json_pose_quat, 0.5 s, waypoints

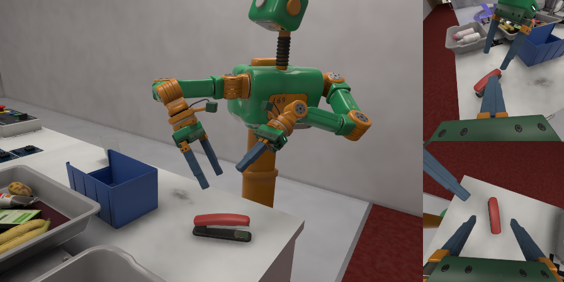R 398 -300 152, 30 41 -86, 85 -52 5, 80. L 365 -215 159, 37 -75 -54, -90 -43 -1, 0. Camera 1065 -416 483, -93 16 -33, 16 99 2
{"right": {"position": [0.398, -0.300, 0.152], "rotation": [0.109, -0.839, -0.475, -0.241], "gripper": 0.080}, "left": {"position": [0.365, -0.215, 0.159], "rotation": [0.250, 0.741, -0.469, 0.410], "gripper": 0.000}}

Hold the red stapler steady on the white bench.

{"right": {"position": [0.427, -0.282, 0.090], "rotation": [0.126, -0.796, -0.562, -0.187]}, "left": {"position": [0.396, -0.214, 0.109], "rotation": [0.279, 0.715, -0.440, 0.467]}}
